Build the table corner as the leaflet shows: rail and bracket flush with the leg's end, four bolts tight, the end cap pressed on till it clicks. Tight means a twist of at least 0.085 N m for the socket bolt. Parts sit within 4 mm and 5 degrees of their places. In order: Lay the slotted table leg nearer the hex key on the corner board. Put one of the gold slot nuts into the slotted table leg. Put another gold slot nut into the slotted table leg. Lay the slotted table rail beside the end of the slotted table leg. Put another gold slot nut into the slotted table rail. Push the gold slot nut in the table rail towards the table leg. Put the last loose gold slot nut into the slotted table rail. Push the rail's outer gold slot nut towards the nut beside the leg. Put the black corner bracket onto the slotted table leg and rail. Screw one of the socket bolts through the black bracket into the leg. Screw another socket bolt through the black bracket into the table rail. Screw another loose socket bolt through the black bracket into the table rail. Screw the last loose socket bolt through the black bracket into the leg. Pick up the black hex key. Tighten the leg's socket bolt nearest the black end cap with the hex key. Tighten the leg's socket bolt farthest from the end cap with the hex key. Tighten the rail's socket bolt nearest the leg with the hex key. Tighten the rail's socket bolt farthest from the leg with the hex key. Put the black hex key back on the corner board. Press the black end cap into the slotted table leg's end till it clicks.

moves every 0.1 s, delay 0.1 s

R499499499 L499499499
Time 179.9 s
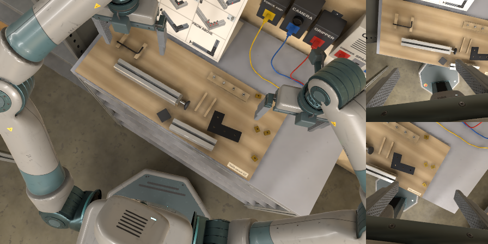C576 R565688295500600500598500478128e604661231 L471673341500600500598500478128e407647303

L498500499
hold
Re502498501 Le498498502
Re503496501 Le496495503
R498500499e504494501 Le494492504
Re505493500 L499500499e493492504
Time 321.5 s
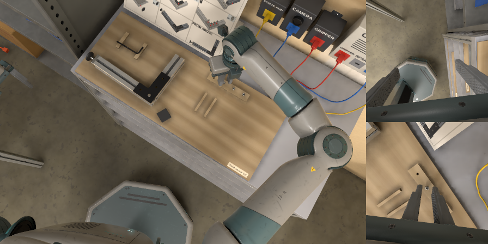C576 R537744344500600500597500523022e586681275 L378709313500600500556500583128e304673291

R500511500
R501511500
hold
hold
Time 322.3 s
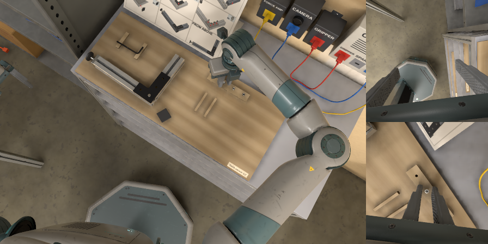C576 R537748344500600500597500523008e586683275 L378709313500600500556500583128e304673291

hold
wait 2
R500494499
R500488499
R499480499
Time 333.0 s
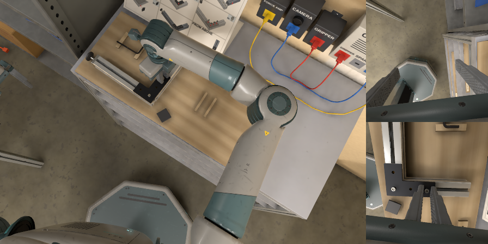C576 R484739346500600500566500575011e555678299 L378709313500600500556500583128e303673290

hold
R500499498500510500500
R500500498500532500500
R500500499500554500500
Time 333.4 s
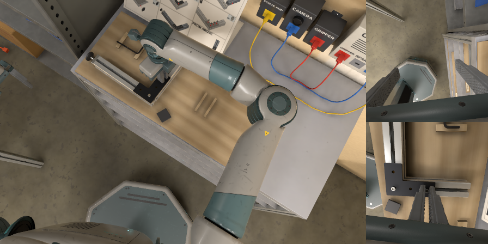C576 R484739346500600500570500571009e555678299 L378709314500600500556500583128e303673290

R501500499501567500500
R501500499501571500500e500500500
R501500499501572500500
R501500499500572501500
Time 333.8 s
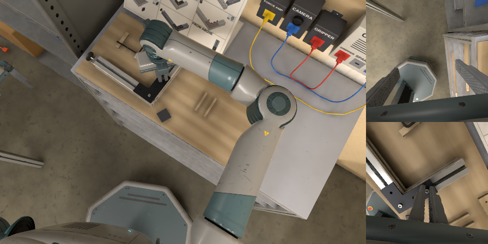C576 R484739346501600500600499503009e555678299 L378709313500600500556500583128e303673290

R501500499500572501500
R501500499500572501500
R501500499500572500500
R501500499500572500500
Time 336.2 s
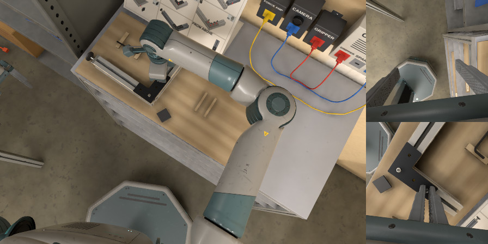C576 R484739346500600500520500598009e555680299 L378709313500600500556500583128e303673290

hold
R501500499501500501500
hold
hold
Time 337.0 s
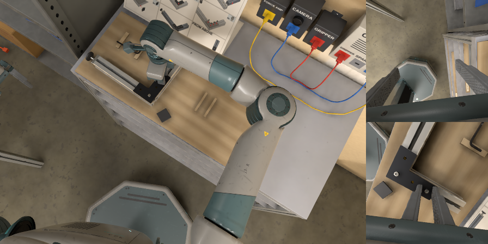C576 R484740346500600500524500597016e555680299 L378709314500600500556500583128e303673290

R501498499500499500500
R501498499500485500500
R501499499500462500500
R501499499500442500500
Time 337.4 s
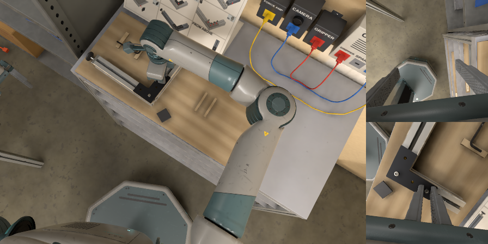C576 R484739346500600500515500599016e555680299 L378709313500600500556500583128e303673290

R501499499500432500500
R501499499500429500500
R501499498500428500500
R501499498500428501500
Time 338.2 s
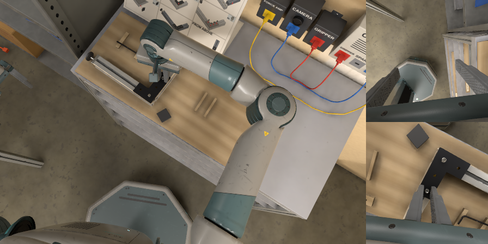C576 R484739346500600499400500509016e555680299 L378709313500600500556500583128e303673290

R500499499501428500500
R500499499500428500500
R501499499500428500500
R501499499500428500500e500498500
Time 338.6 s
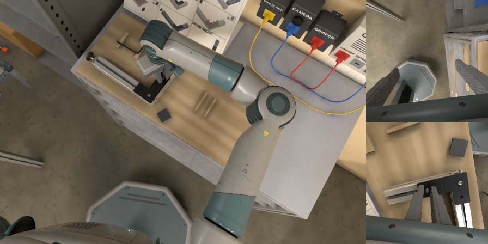C576 R484739346501600500428500431016e555679299 L378709313500600500556500583128e303673290

R501499499500428501500
R501499499500428500500
R501499499500428500500
R501499499500428500500
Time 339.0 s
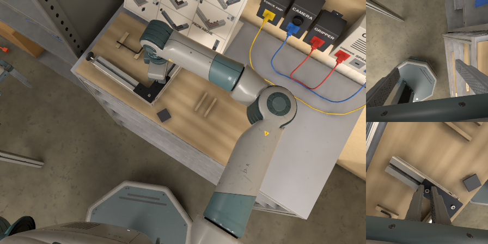C576 R484739346500600500494500400016e555679299 L378709313500600500556500583128e303673290

R501499498500428500500
R501499498500428500500
R501500499500428500500
R500500499500428500500
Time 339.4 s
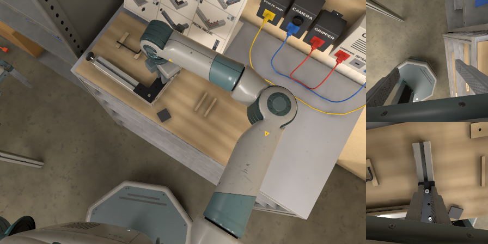C576 R484739346500600500578500438016e556679299 L378709313500600500556500583128e303673290

R500499499500428500500
R500499499500428500500
R501499499500428500500
R501499499500428500500
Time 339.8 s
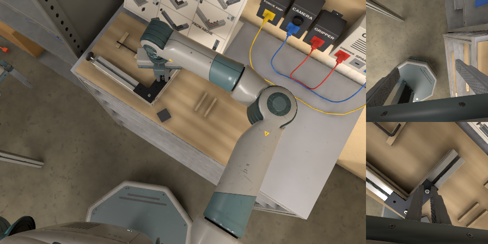C576 R484739346500600500598500518016e555679299 L378709314500600500556500583128e303673290

R501499499500437500484
R501499499501459500500
R501499499501480500500
hold
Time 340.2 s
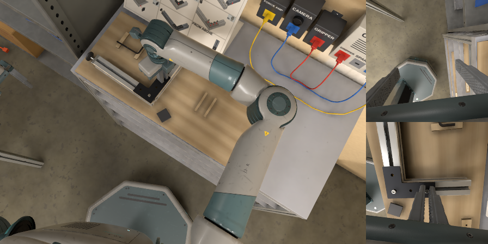C576 R484739346500600500567500574009e555679299 L378709314500600500556500583128e303673290

R501499499500508500500
R501499499500531500500e499496501
R501499499500553500500
R501499498500566500500
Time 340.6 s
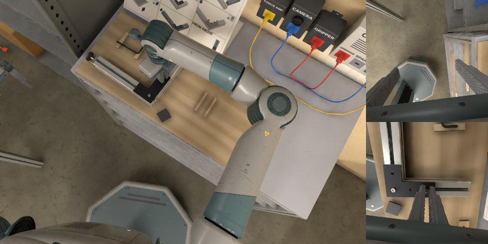C576 R484739346500600500578500562009e555678299 L378709314500600500556500583128e303673290

R500499498500570500500
R500499498500572500500
R500499499500572500500
R501499499500572500500
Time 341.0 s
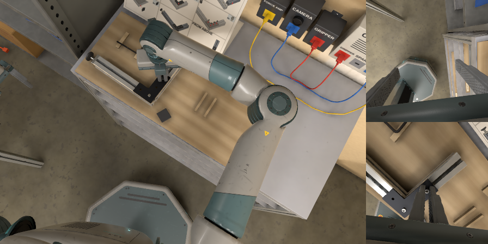C576 R484739346501600500599500485009e555678299 L378709314500600500556500583128e304673290

R501500499500572501500
R501500499500572501500
R501500499500572500500
R501499499500572500500
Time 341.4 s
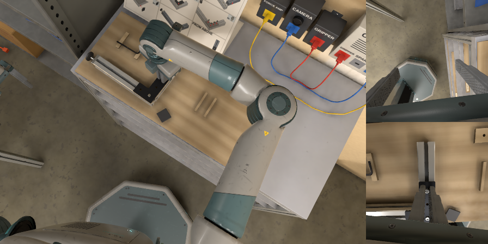C576 R484739346500600500554500416009e555678299 L378709313500600500556500583128e304673290

R500499499500572500500
R500499499501572500500
R501499499501572500500
R501499499501572500500
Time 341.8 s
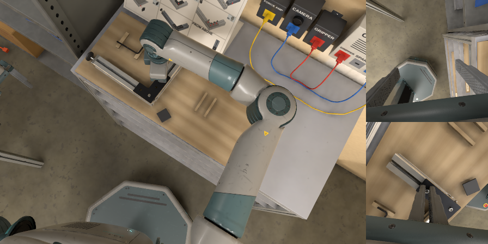C576 R484739346500600500472500404009e555679299 L378709314500600500556500583128e304673290

R501500499500572500500
R500500499500572500500
R500500499500572500500
R500499499500571500500e500498500
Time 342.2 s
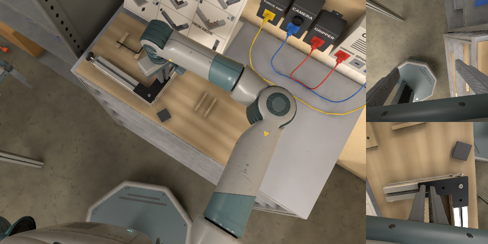C576 R484740346500600500409500458009e555679299 L378709313500600500556500583128e303673290

R500499499500571500500
R500499499500572500500
R501499499500572500500
R501499499501572500500
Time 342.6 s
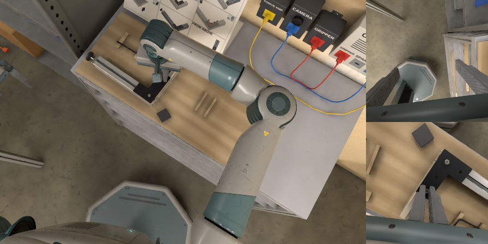C576 R484740346500600499408500540009e555679299 L378709313500600500556500583128e303673290

R501500499501572500500
R501500499500572500500
R501500499500572500500
R501500499500568500500
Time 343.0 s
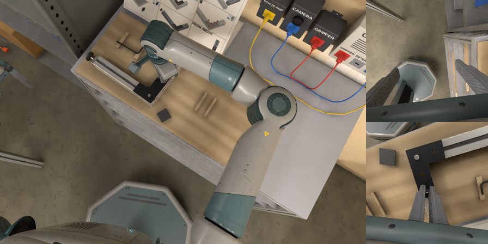C576 R484740346500600500470500595009e555679299 L378709313500600500556500583128e303673290

R501499499500548500500
R500499499500526500500
hold
hold
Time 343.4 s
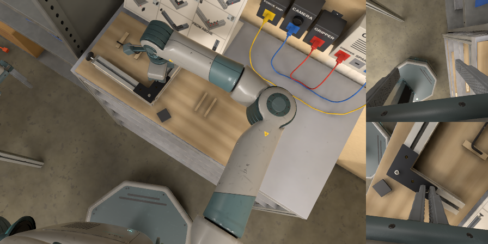C576 R484740346500600500522500598009e555680299 L378709314500600500556500583128e304673290

hold
hold
R501499499500499500515
R501499499500500500507
hold
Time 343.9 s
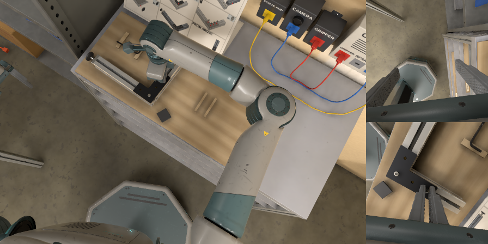C576 R484740346500600500522500597024e555680299 L378709313500600500556500583128e304673290

hold
R501500499500487501500
R501500499500464501500
R501499498500444500500
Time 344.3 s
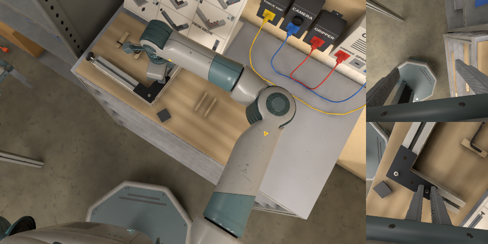C576 R484740346500600500515500599016e555680299 L378709313500600500556500583128e303673290

R501499498500432500500
R500499499500429500500
R500499499500428500500
R501499499500428500500
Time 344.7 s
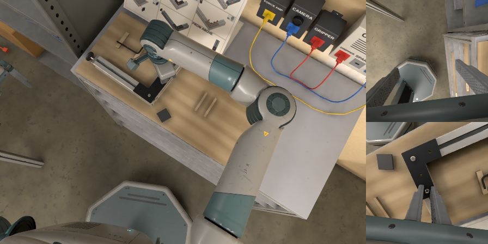C576 R484740346500600499442500581016e555680299 L378709313500600500556500583128e303673290

R501499499501428500500
R501499499500428501500
R501499499500428501500
R501499499500428500500
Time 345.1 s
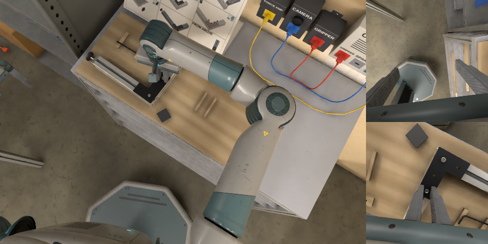C576 R484740346500600500400500510016e555680299 L378709313500600500556500583128e303673290

R501499499500428500500
R501499499500428500500e500495500
R501499499500428500500
R501499499500429501500
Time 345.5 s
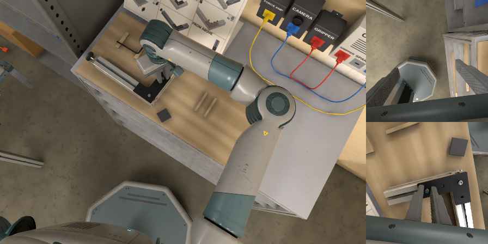C576 R484740346500600500427500432016e555678299 L378709314500600500556500583128e303673290

R501499498500429500500
R501499499500428500500
R500499499500428500500
R500499499500428500500
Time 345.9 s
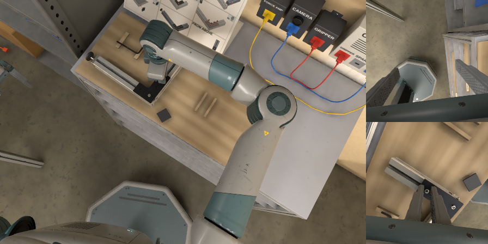C576 R484740346501600500503500400016e555678299 L378709313500600500556500583128e303673290

R500499499500428500500
R501499499500428500500
R501499499500428500500
R501499499500428500500
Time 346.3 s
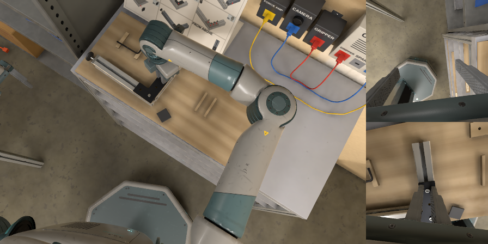C576 R484740346500600500577500436016e555678299 L378709313500600500556500583128e303673290

R501499499500428500500
R501499499500428500500
R501499498500428500500
R501499498500428500500
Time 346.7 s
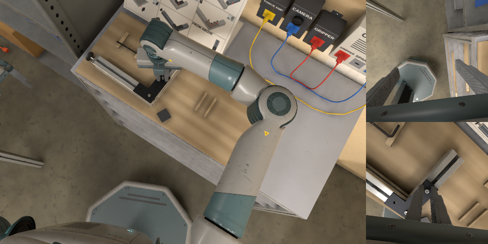C576 R484740346500600500599500516016e555678299 L378709313500600500556500583128e303673290

R500499498500435500484
R500499499500457500500
R500499499500479500500
hold
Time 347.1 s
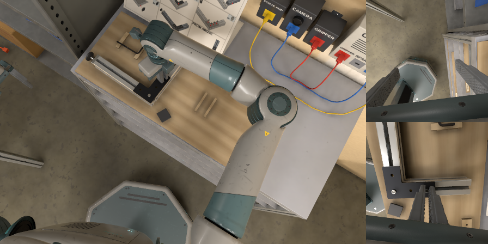C576 R484739346500600500567500574008e555678299 L378709313500600500556500583128e303673290

R501499499500506500500
R501499499500528500500
R501499499500550500500
R501499499500565500500
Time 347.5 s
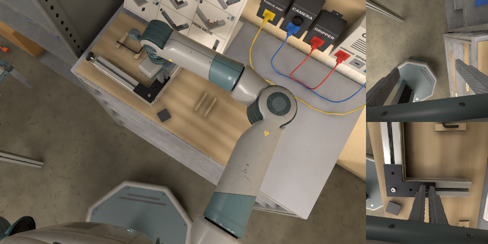C576 R484739346500600500577500564008e555679299 L378709313500600500556500583128e303673290

R501500499500570500500e500499500
R501500499500572500500
R501499499500572500500
R501499499500572500500
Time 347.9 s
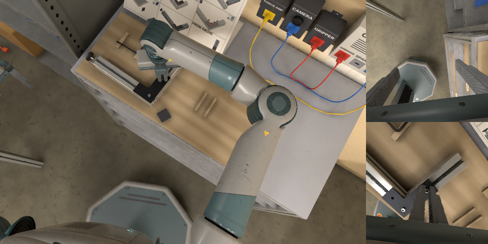C576 R484740346500600500599500487008e555678299 L378709313500600500556500583128e303673290

R501499499500572500500
R501500499500572500500
R501500499501572500500
R501500499500572500500
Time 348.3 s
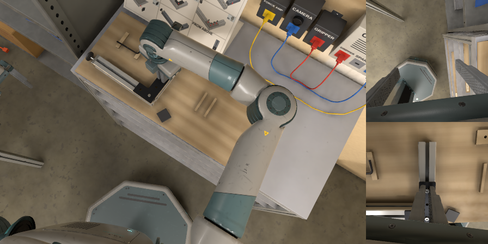C576 R484740346500600500556500417008e555678299 L378709313500600500556500583128e303673290

R501499498500572500500
R501499498500572500500
R501500498500572500500
R501500499500572500500
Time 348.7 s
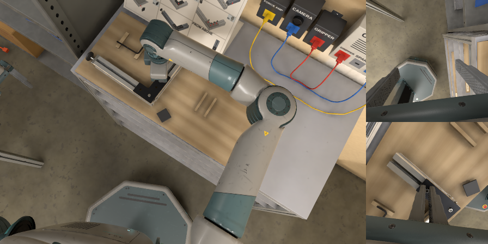C576 R484740346500600500474500403008e555679299 L378709314500600500556500583128e303673290

R501500499500572500500
R501499499500572500500e498500501
R501499499500572500500 Le501504502
R501499499500572500500
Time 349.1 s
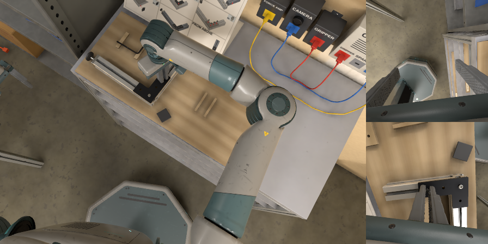C576 R484740346500600500410500456008e555679299 L378709314500600500556500583128e303673290

R501500498500572500500e500500500
R501499499500571499500
R501499499500571499500
R500500499500572500500
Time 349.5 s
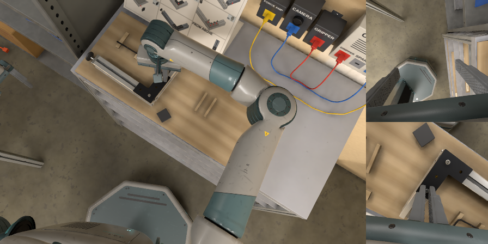C576 R484740346500600500407500538008e555679299 L378709314500600500556500583128e304673290

R500500498500572500500
R500500498500572500500
R501500499500572500500
R501499499500569500500
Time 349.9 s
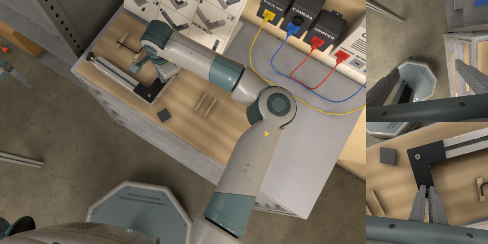C576 R484740346500600500467500595008e555680299 L378709313500600500556500583128e304673290

R501499499500551500500
hold
hold
R500500499500502500500
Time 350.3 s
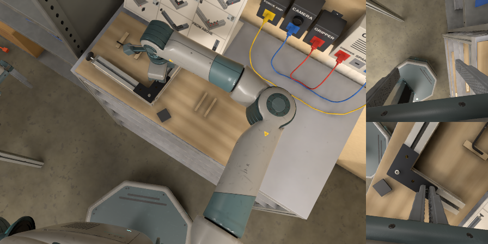C576 R484740346500600500521500598008e555680299 L378709314500600500556500583128e304673290

hold
hold
R501499499500500500514
R501499499500500500508
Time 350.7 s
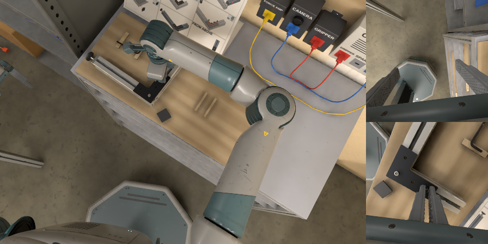C576 R484740346500600500522500597011e555680299 L378709313500600500556500583128e304673290

R501499499
hold
R501499499501489501500
R501499499500467501500
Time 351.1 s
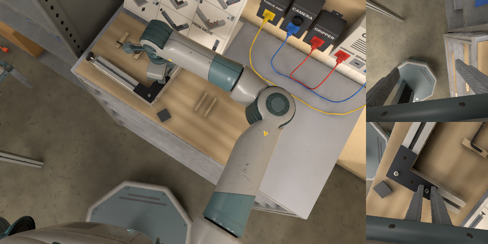C576 R484740346500600500522500598016e555680299 L378709314500600500556500583128e304673290

R501499499500446500500
R500499498500433500500
R500499498500429500500
R501499499500428500500
